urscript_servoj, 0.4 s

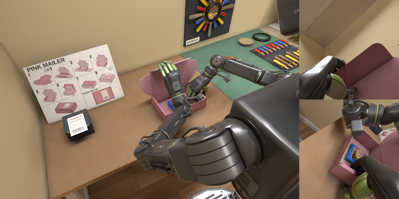R joints 44 24 -45 75 73 -76 -61, 507 -99 19, 4 -3 -100, 1 100 -3, 36, tips 15 22 124, 21 72 125, 4 72 125, -12 73 122, -28 75 110. L joints 38 16 -72 78 -96 -74 117, 590 44 220, 100 3 7, 6 2 -100, 38, tips 15 -21 124, 21 -74 125, 4 -72 125, -13 -73 121, -27 -84 108. Torso joints 428. Base. Camera -115 400 786, 67 -25 -70, -41 -91 -8
servoj([0.7635, 0.4204, -0.7786, 1.3053, 1.2825, -1.3259, -1.0708]) # right
rq_move(160) # right
set_thumb([0.015, 0.022, 0.124]) # right
set_index([0.021, 0.072, 0.125]) # right
set_middle([0.004, 0.072, 0.125]) # right
set_ring([-0.012, 0.073, 0.122]) # right
set_little([-0.028, 0.075, 0.110]) # right
servoj([0.6714, 0.2846, -1.2513, 1.3659, -1.6683, -1.2892, 2.0439]) # left
rq_move(154) # left
set_thumb([0.015, -0.021, 0.124]) # left
set_index([0.021, -0.074, 0.125]) # left
set_middle([0.004, -0.072, 0.125]) # left
set_ring([-0.013, -0.073, 0.121]) # left
set_little([-0.027, -0.084, 0.108]) # left
set_torso([0.428])
set_base([0.000, 0.000, 0.0000])

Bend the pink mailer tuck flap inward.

servoj([0.7614, 0.4207, -0.7866, 1.2992, 1.2700, -1.3258, -1.0702]) # right
rq_move(159) # right
set_thumb([0.015, 0.021, 0.124]) # right
set_index([0.021, 0.073, 0.125]) # right
servoj([0.5775, 0.3581, -1.1349, 1.7766, -1.3142, -1.1622, 1.6224]) # left
rq_move(223) # left
set_thumb([0.016, -0.033, 0.122]) # left
set_index([0.021, -0.068, 0.125]) # left
set_middle([0.004, -0.070, 0.125]) # left
set_ring([-0.012, -0.073, 0.121]) # left
set_little([-0.027, -0.076, 0.109]) # left
set_base([0.000, 0.000, 0.0002])
